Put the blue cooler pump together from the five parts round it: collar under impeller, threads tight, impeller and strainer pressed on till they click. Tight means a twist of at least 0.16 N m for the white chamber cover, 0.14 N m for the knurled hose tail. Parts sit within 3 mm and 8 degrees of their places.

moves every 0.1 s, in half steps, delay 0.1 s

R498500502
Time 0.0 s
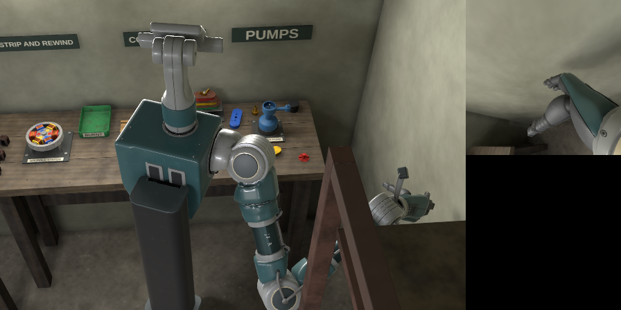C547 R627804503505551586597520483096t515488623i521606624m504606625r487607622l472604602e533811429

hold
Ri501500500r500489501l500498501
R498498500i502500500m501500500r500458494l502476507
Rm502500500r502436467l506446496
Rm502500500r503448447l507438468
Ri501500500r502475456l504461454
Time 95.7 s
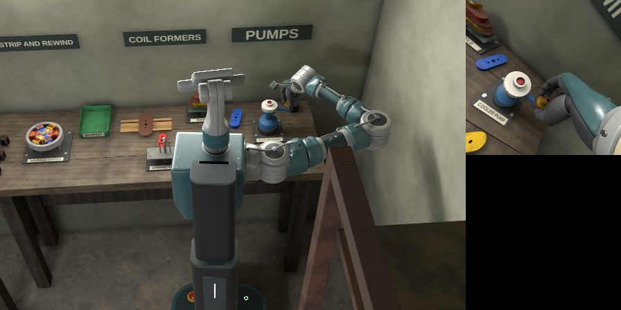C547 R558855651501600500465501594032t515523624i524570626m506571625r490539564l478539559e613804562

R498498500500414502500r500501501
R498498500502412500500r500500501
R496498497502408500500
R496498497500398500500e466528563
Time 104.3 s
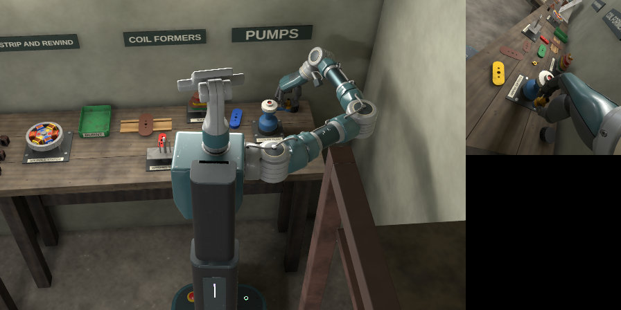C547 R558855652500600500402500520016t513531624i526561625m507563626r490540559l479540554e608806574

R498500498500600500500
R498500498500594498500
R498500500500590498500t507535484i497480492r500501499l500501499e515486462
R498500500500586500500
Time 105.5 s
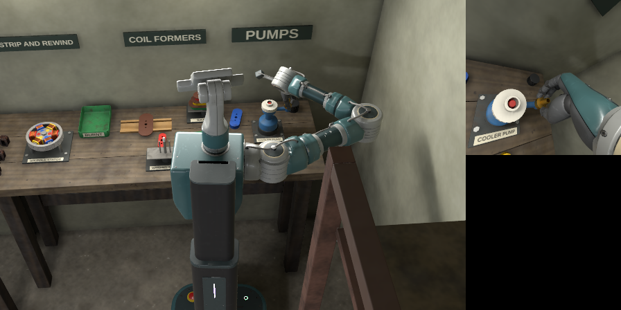C547 R558855652500600500551500586013t504533622i526559625m507563625r490543555l478542551e608805572

R497496495500524498500
Rt523534484i494482492
R496496497498502500500
Rt525534483i494480491
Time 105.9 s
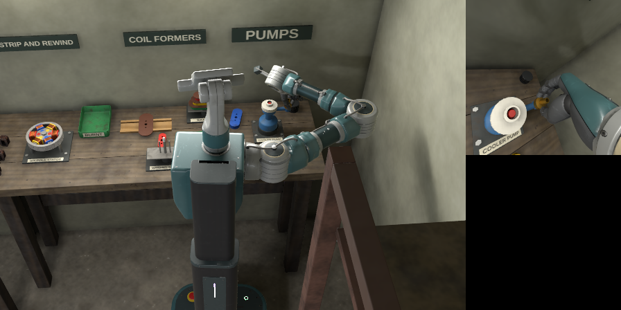C547 R559855652501600500565499576012t506534622i523561625m509560625r490543555l478542551e605806578

Rt521534484i497480491
Rt509517495i499490497m498495498
Rt495500500i500499500m501504502
R487498502500496502500t495499500i499500500m501505502
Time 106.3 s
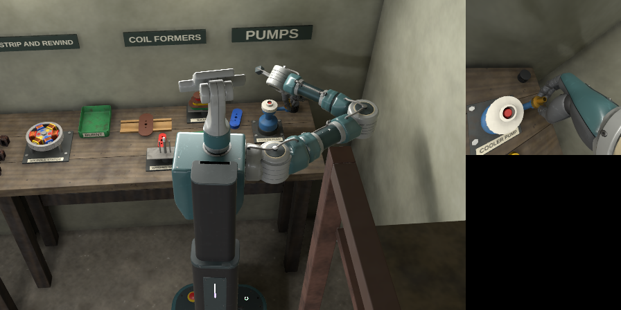C547 R559855651501600500565500576011t510533623i523562626m508556623r490543555l478542551e605806577

R489498502t497498499i500501499m502506501
R494498501500482500500t500498499i500501499m501504500
R494498499500458500500t501497499i500502499m501504499
R496498497500430502500t506491501i500508500m500509500r500499502l500500502e531500441
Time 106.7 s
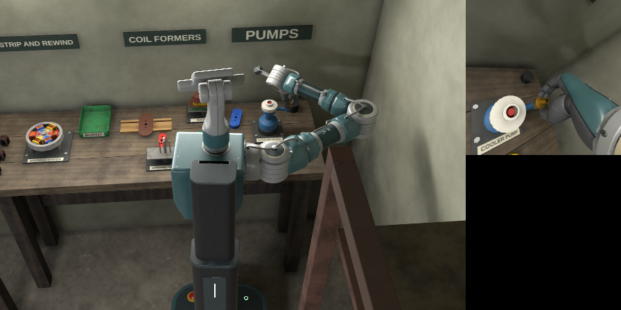C547 R558855652501600500558500581019t504530622i523564625m509564625r490543555l478542551e605806577

R496498497500408502500t510490502i500508500m498509500r500498506l501498505
R498498498500400502500t509493502i500505500r500498504l500498503
R500500498502402502500t505498501i500501500m497501500r500498507l501498505
R500500500502406502500t502501500i500499500l501499504
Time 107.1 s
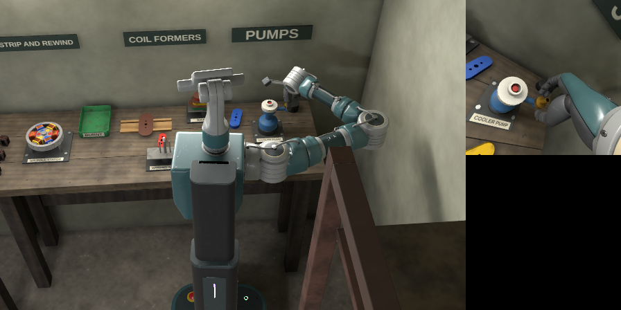C547 R558855651501600499489501599036t514521624i523572625m507573625r490541561l478540555e613806563

R498498500502410502500r500499505l501499504
R498496500502414502500
R498498500500422502500l500500501e495500515
R498498500500428500500
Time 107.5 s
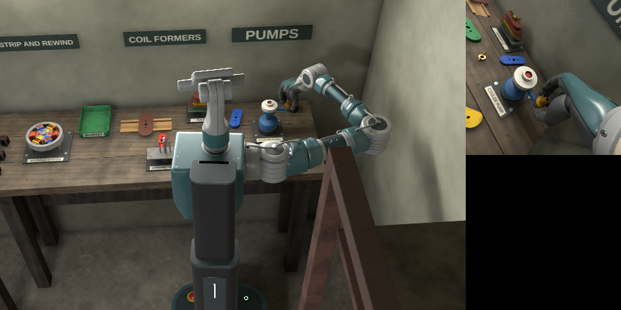C547 R558855652500600500439500579034t515522624i523571625m506572625r490540566l479539559e613807562

R496498497502448500500
R496498497502474500500
hold
R496498497500500500500
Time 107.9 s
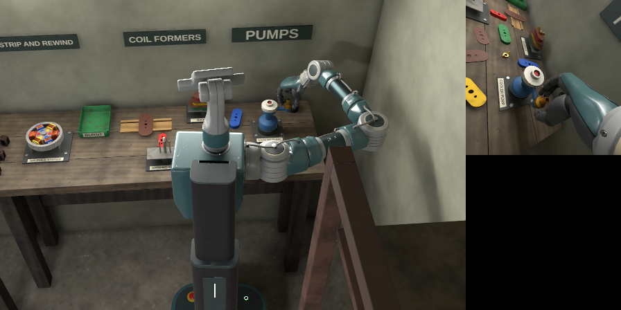C547 R558855652500600500418500557034t515522624i523571625m506571625r490540566l479539559e612807565

Rt500499500
Rt500504500i500496500m500496500
hold
Ri500496500m500496500
Rt500503500i500496500m500496500
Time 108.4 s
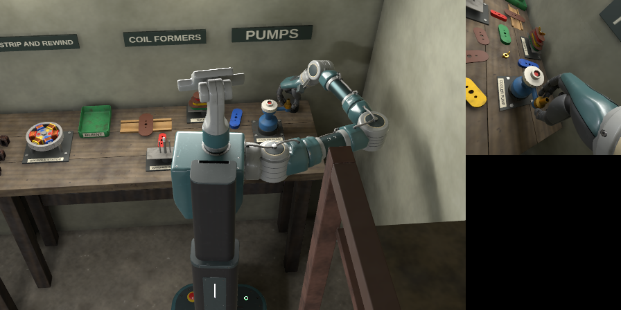C547 R558855652500600500418500558026t515526624i523567625m506567625r490540566l479539559e612807565

Rt500503500i500496500m500496500
Ri500496500m500496500
Rt500503500i500501500m500496500
Rt500499500i500501500m500496500
Rt501507499i500495499m500497499
Rt502520494i499488497m500492496r500501498l500501498
Rm500491496r500500497l501500497
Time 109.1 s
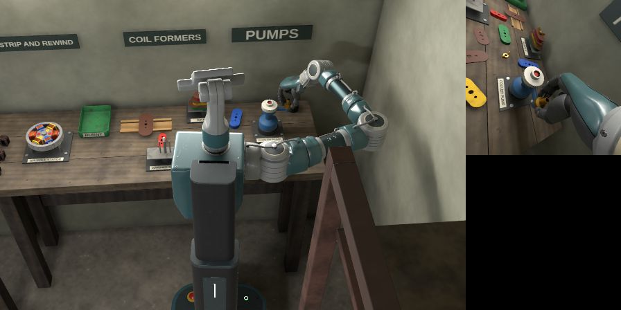C547 R558855652500600500418500558019t515529624i524564625m506563625r490540565l479539559e612807566

Rt502523492i498488496m499490495l501501497
R496500497500512500500t502523491i498487495m499489495r500500497l501501498
R496500497500532500500t503525491i497485495m499487495r500500497l501500498
R498500498500554498500t503526490l500500498
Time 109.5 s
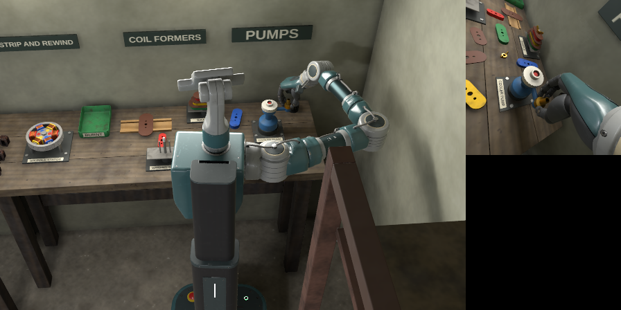C547 R558855652500600500422500563017t514530624i524563625m506562624r490540562l479540556e612807565

R498500498500572498500t505527490m500487495r500500497l500500498
R498500498500580500500t507525491m500488495l500500498
R500500498500584500500t511528489i498486495m500486493r500501497l500501498e502492498
R502500498500576500500t514531487i498486495m499483492l500501498
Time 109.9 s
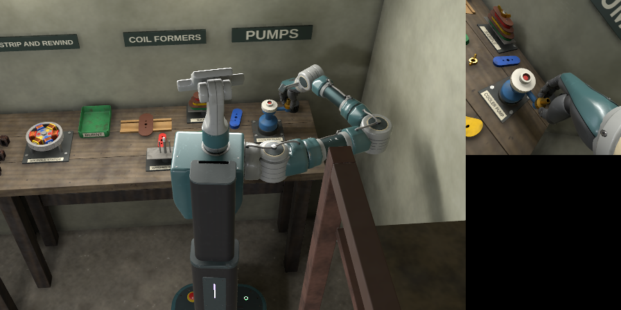C547 R557855652500600500469500595015t505531623i524560625m507563625r490540559l479540553e613806561

R502498498500564498500t518534485i497485494m498480490
R501498496500544498500i496485494r500501499l500501499
Rt521532485i495483492m500483491l500501499
Ri495481492m502485492
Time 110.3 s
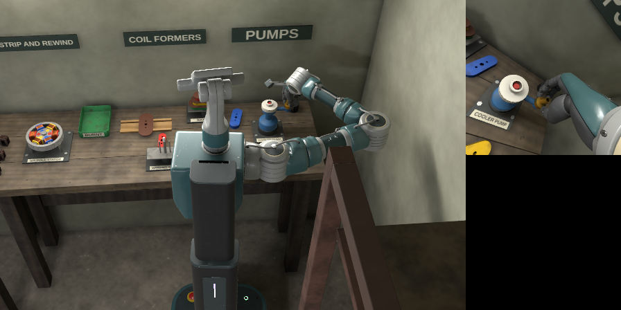C547 R558855652500600500499500600010t503535622i526561625m503560624r490541557l478541552e613806563

Rt524531485r499501499
Rt518529487m500487494
Rt507514496i497489497m500499500
Rt496499500i499498499m500509505r501499501
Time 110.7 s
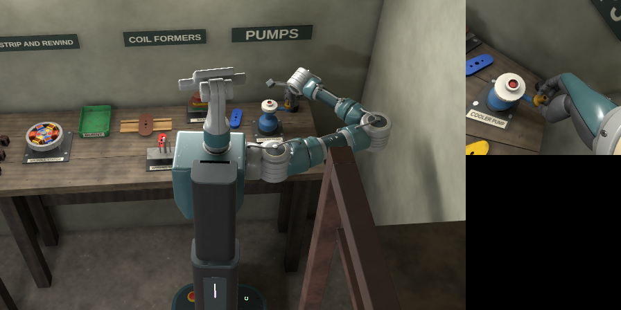C547 R560855651501600500501500600006t510536622i526564626m506549619r490542556l478542551e613806563

R486498497500500502500t496498500i499499499m500510505
Rt497497499i499500499m500511504
Rt499496500i499500499m500512504
Rt499496500i500501499m500513504
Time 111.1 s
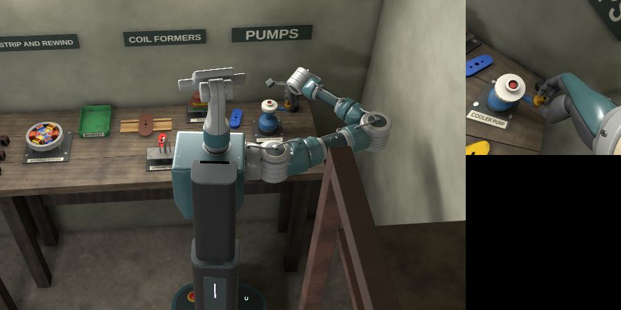C547 R559855651500600501502499600012t507533622i525567625m505553620r491541557l478542551e613806563

Rt503490502i499507500m501521506r499500503l500499501
Rt506490502i499509500m502524506r499499504l501498505
Rt507492502i499505500m502524505l500498504
Rt505496501i499500500m501504501r500499505l500499506
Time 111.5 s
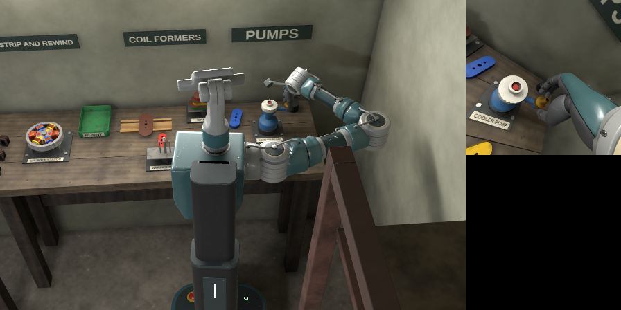C547 R557855652500600500501500600038t512523624i524574625m507577626r490540561l479540555e612806564

Rm500496499r500500504l500499504
Rt502499500m499492499l501499504
Rr500500502l501500501
Rm500498500l500500501
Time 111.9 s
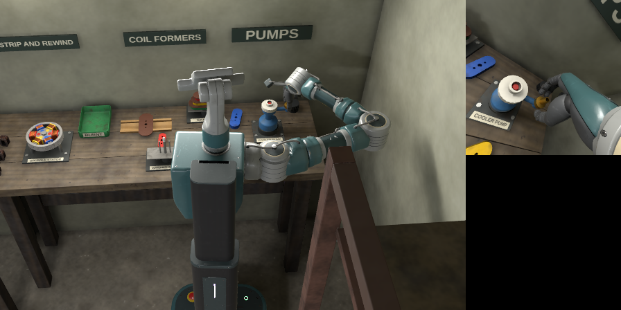C547 R558855651500600500501500600036t514521624i524572625m506573625r490540565l479539559e612806564

Rr500500501
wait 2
R498486500
R498464500t500499500i500501500m500501500l501500500
R502440511500508500500t500493500i500507500m500507500e494476509
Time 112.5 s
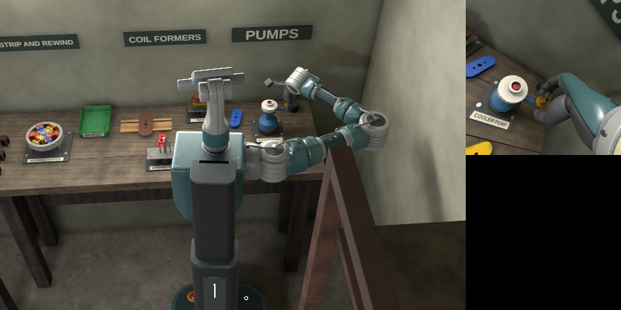C547 R558853652500600500501500600036t515521624i524572625m507572625r490540566l478539560e612805564

R507424526500520500500t500490500i500510500m500510500
R515434552500532498500
R521466573500542498500
R524508580500550500500
